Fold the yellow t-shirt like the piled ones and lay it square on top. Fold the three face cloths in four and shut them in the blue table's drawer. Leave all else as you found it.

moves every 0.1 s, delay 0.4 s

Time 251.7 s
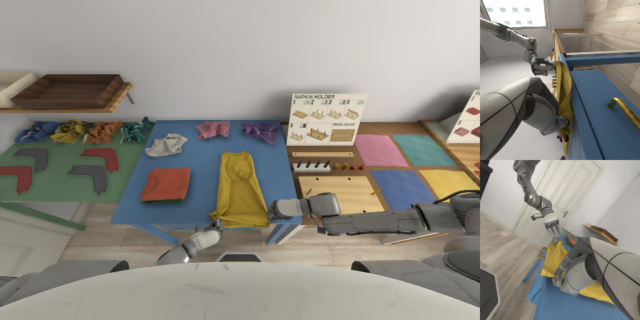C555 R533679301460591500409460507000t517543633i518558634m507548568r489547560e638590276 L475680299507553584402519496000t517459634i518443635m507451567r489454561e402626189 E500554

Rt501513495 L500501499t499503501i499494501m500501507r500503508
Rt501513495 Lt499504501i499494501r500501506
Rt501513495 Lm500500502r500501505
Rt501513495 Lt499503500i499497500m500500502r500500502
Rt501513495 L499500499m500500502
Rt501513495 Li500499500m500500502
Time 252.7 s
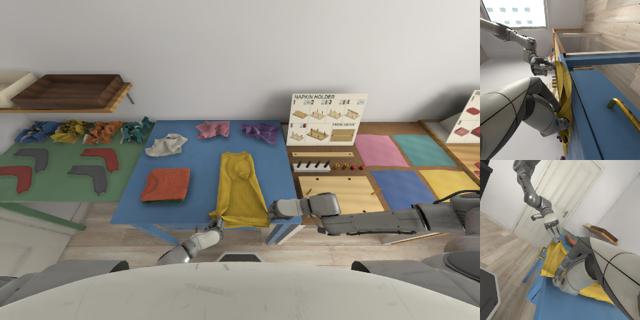C555 R533679301460591500409460507000t517543633i518558634m507548568r489547560e638590276 L475681299507553584402519496003t516464635i517435635m507454578r489457571e402627189 E500554

Rt501513495
Rt501513495
Rt501513495
Rt501513495
Rt501513495
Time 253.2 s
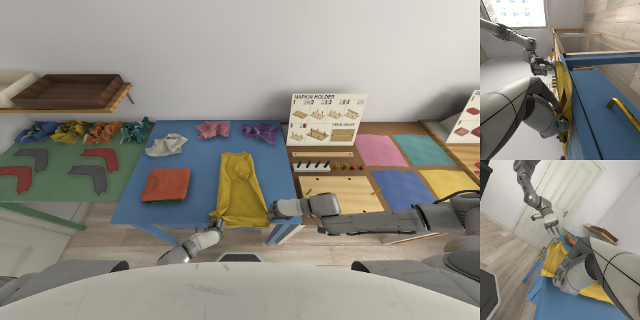C555 R533679301460591500409460507000t517543633i518558634m507548568r489547560e639590276 L474681299507553584402519496008t516466634i517432635m507453580r489457571e402627189 E500554

Rt501513495
Rt501513495
Rt501513495 L499498495t500501500
Rt501513495 L499494486
Rt501513495 L498489479t500502500i500498500
Rt501513495 L496485479
Rt501513495 L494485485498502502500t500502500
Rt501513495 L492486494494505504500i499499500
Rt501513495 L491485502491507506500i499499500
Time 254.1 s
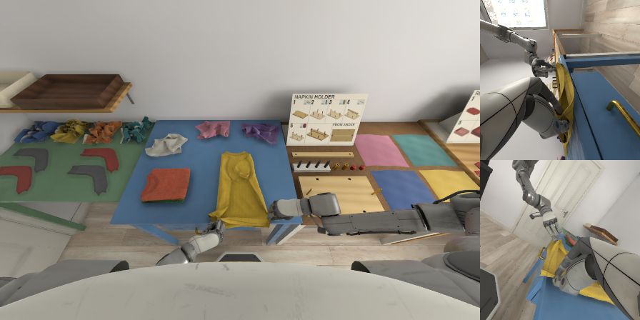C555 R533679301460591500409460507000t517543633i518558634m507548568r489547560e639590275 L474680295507553584402519496009t516467634i517432635m507453580r489457571e402625187 E500554

Rt501513495 L490485505489508507500
Rt501513495 L489485506488509508500t500501500i500498500e452490550
Rt501513495 L488485507488509508500e454487557
Rt501513495 L489486507488509507500e456484562
